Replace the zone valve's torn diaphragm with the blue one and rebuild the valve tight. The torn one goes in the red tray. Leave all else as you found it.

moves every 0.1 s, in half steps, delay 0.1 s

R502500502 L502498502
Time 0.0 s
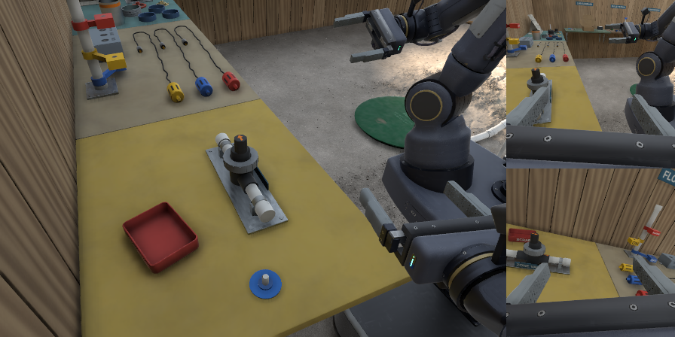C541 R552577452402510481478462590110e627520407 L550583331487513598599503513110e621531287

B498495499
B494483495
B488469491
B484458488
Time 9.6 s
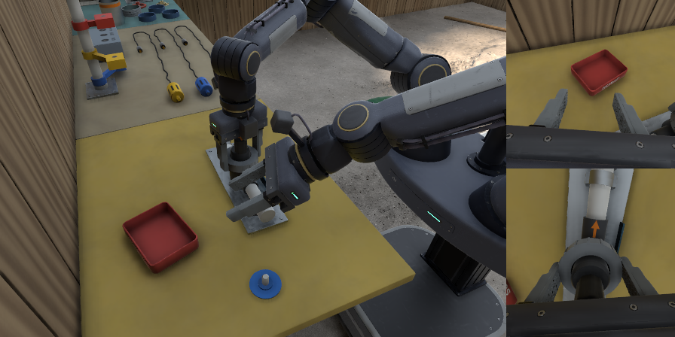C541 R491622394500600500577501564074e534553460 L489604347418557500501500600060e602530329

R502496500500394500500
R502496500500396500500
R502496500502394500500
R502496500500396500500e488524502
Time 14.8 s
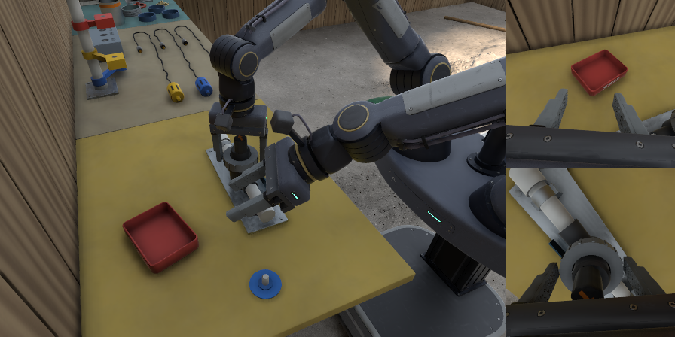C541 R491622394501600500404500526085e547538444 L489604347418557500501500600060e602530329

R502498500500582502500e513490476
R502498500500556502500
R502498500500522500500
hold
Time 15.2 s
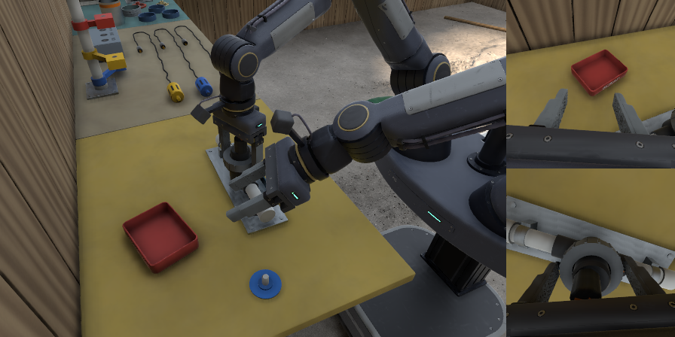C541 R491622394500600500429500571085e549536440 L489604347418557500501500600060e602530329

R502498500500500500481
R502498500
hold
hold
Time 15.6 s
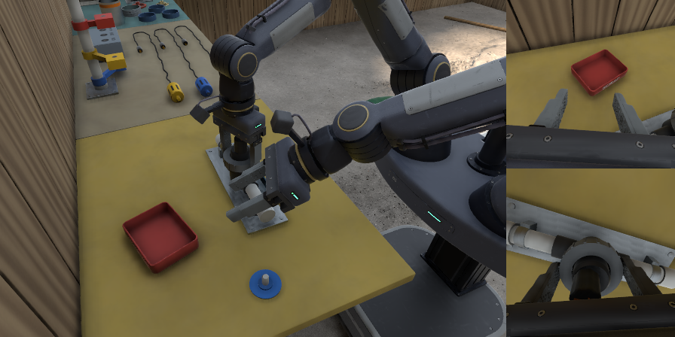C541 R491622394500600500430500571076e549536440 L489604347418557500501500600060e602530329

hold
hold
R502498500500454500500
R502498500500410500500
R502498500500398500500
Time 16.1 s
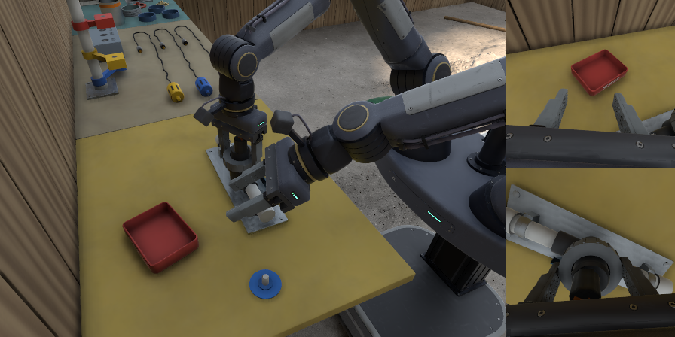C541 R491622394500600500415500552075e549536441 L489604347418557500501500600060e602530329

R502498500500396500500
R502498500498396500500
R502498500498394500500
R502498500500394500500
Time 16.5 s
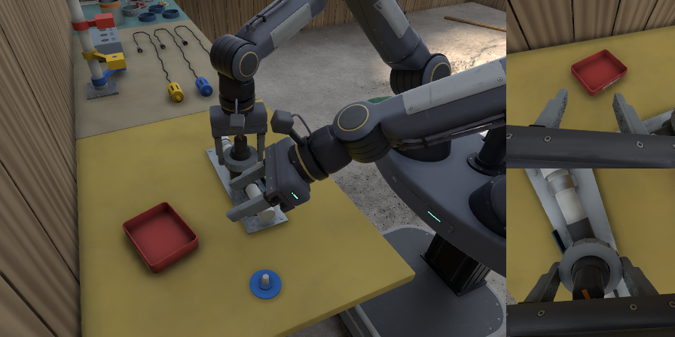C541 R491621394500600500403500477075e547538444 L489604347418557500501500600060e602530329

R502498500500398500500
R502498500500396500500
R502498500500396500500e484516518
R502498500498394498500
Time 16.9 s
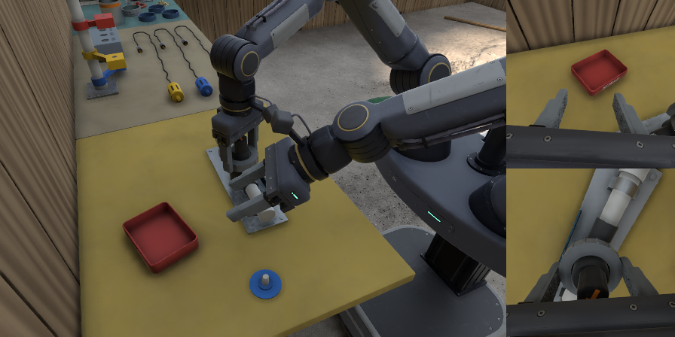C541 R491621394500600500448500415075e544540447 L489604347418557500501500600060e602530329

R502498500500396498500
R502498500500396500500
R502498500498396500500
R502498500498396500500
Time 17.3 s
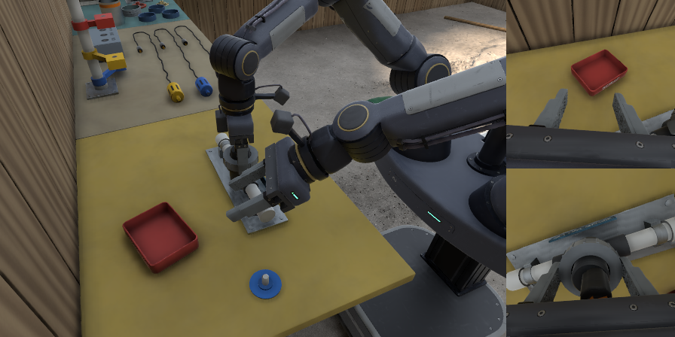C541 R491621394500600500524500403075e542543451 L489604347418557500501500600060e602530329

R502498500498396500500e484520516
R502498500498396500500
R502498500498396500500
R502498500498396498500
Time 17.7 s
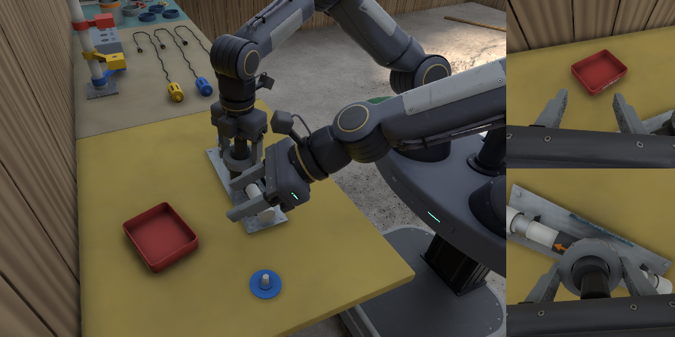C541 R491621394500600501586501449075e539546454 L489604347418557500501500600060e602530329

R504498500498398498500
R504498500498394498500e482524514
R504498500500394498500
R504498500500394498500
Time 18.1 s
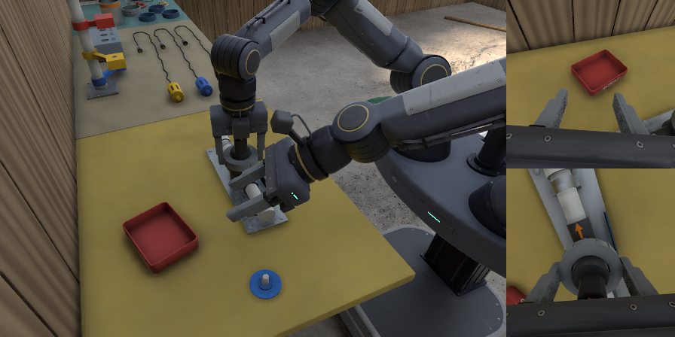C541 R491621394499600500597501525075e537549457 L489604347418557500501500600060e602530329

R504498500500396498500
R504498500500396498500
R504498500500396498500e482526506
R504498500500396498500
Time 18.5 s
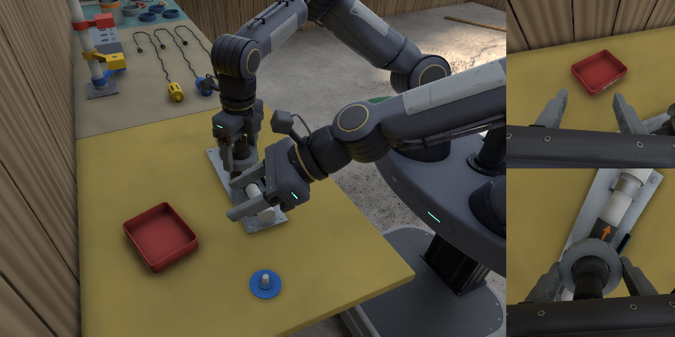C541 R491621394499600500550501587075e535553460 L489604347418557500501500600060e602530329

R504496500500396498500
R504496500502394498500
R504496500502396500500
R504494500500396500500e486524502
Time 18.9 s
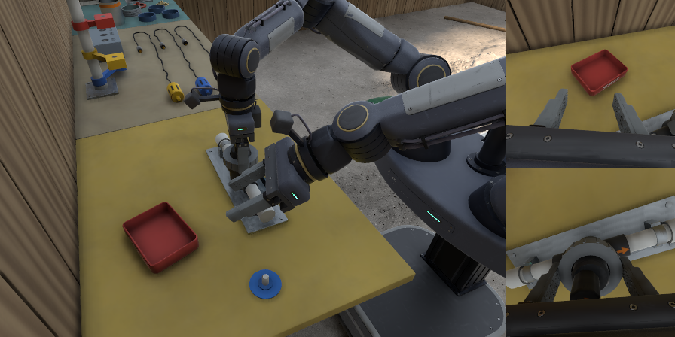C541 R491621394500600500475500597075e532557462 L489604347418557500501500600060e602530329

R504494500500400500500
R504494500500440500500
R502492500
hold
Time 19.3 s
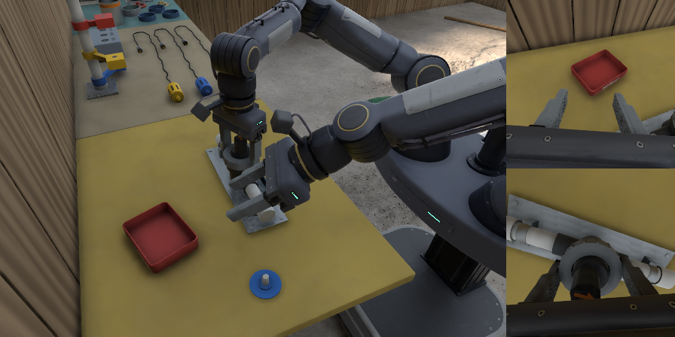C541 R491620394500600500427500568075e530560463 L489604347418557500501500600060e602530329

R502498500500500500500
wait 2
R502502500
R502504500500500500515
hold
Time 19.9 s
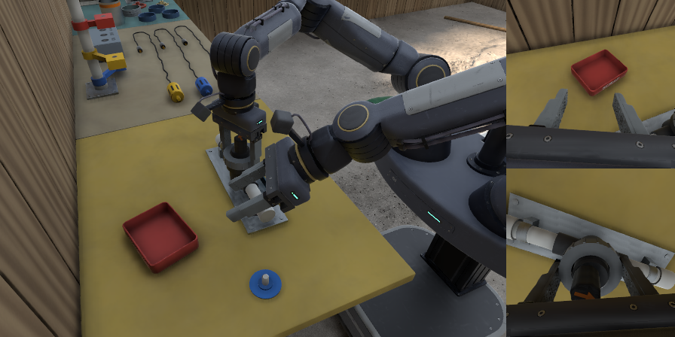C541 R491621394500600500427500568075e530561463 L489604347418557500501500600060e602530329

hold
hold
hold
hold
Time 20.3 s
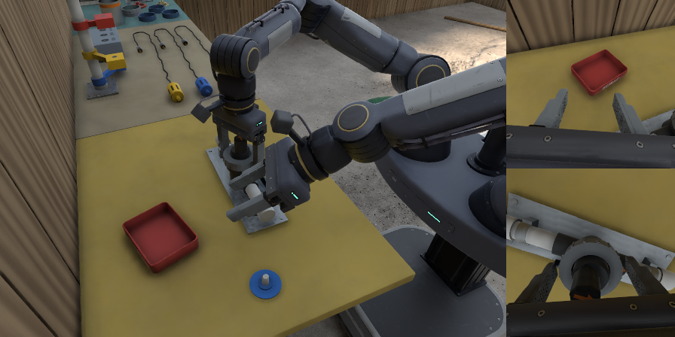C541 R491621394500600500426500568090e530561463 L489604347418557500501500600060e602530329

R502494500
R504476500
R508452502498502504470
R516434504484510516500
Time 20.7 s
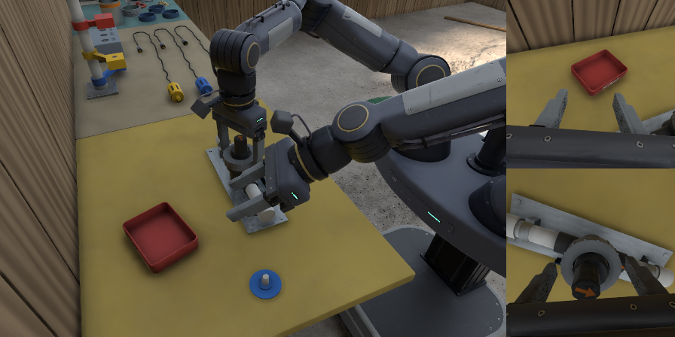C541 R491617394500600499427500568090e531560463 L489604347418557500501500600060e602530329

R524424503469518533500e556444577
R524436505459526549500e580436596
R518456504453532559500e602430588
R516474504457530557500e603432558
